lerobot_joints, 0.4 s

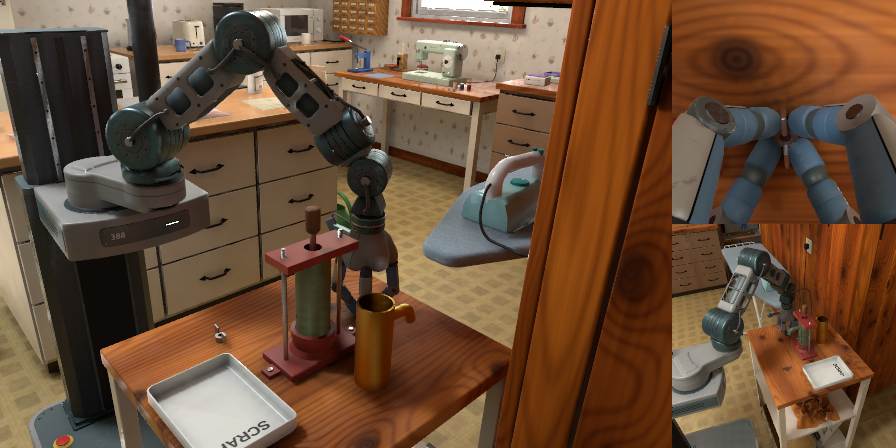R joints -19 -19 43 99 0 38 -10, 538 310 18, 0 0 -100, 66 75 0, 15, tips 0 -16 158, 18 0 157, 0 17 158, -16 0 158. Torso joints 586. Camera 1190 -279 564, -72 57 -40, 62 79 2
{"j1.pos": -19.4, "j2.pos": -19.0, "j3.pos": 43.3, "j4.pos": 98.8, "j5.pos": 0.0, "j6.pos": 37.9, "j7.pos": -10.0, "grip.pos": 9, "thumb_x.pos": 0.0, "thumb_y.pos": -16.3, "thumb_z.pos": 157.5, "index_x.pos": 17.9, "index_y.pos": 0.0, "index_z.pos": 157.2, "middle_x.pos": 0.0, "middle_y.pos": 17.5, "middle_z.pos": 158.0, "ring_x.pos": -16.1, "ring_y.pos": 0.0, "ring_z.pos": 157.8, "t1.pos": 586.2}

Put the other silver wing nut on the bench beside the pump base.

{"j1.pos": -19.4, "j2.pos": -19.0, "j3.pos": 43.3, "j4.pos": 98.9, "j5.pos": 0.0, "j6.pos": 37.7, "j7.pos": -10.0, "grip.pos": 23, "thumb_x.pos": 0.0, "thumb_y.pos": -27.9, "thumb_z.pos": 157.3, "index_x.pos": 28.9, "index_y.pos": 0.0, "index_z.pos": 157.1, "middle_x.pos": 0.0, "middle_y.pos": 29.1, "middle_z.pos": 157.7, "ring_x.pos": -28.0, "ring_y.pos": 0.0, "ring_z.pos": 157.6, "t1.pos": 586.1}
